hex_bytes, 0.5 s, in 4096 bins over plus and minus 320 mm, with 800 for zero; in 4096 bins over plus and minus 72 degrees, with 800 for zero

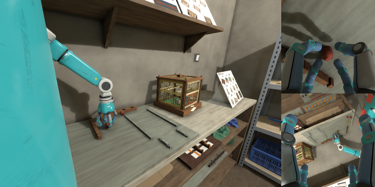R 355 -80 -92, -48 77 42, -71 -62 33, 126, tips 0 -73 123, 72 0 123, 0 72 123, -72 0 123. L -177 322 530, 0 100 0, 83 0 56, 36, tips 0 25 123, 24 0 123, 0 -24 123, -25 0 123. Base. Head 55 16. Camera 354, 0 28 96, 100 0 0

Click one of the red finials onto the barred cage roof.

8008008008008008000008008008008008008008008008008008008008087F8802800800800B62800800800800800800800800800800800800800800800800800
